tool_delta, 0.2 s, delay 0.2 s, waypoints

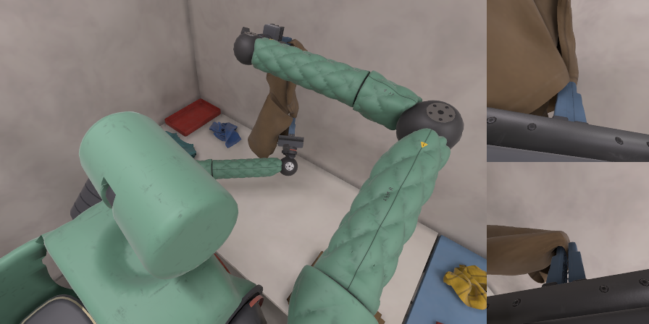R 149 379 917, 65 21 73, 13 -98 16, 4. L 223 748 955, 11 -67 73, 99 -1 -16, 0. Base. Camera 1124, 0 73 68, 100 0 0

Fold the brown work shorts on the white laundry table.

R501500500500500501496 L500499500500499501501 B500500500
